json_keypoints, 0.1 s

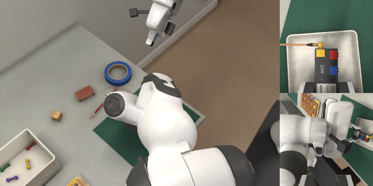R 612 -180 270, -9 80 -59, 18 -57 -80, 22. L 565 -59 46, 5 -52 -85, -99 -12 1, 24. Camera 241 394 1004, 32 -45 -84, -80 -59 1
{"right": {"points": [623.4, -276.3, 341.2, 608.2, -168.1, 287.2, 615.9, -192.0, 253.5]}, "left": {"points": [558.0, 3.4, 147.8, 542.7, -61.9, 45.9, 586.6, -56.4, 45.4]}}

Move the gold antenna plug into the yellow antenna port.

{"left": {"points": [559.0, 3.2, 138.8, 555.7, -60.6, 36.8, 575.5, -58.1, 36.5]}}
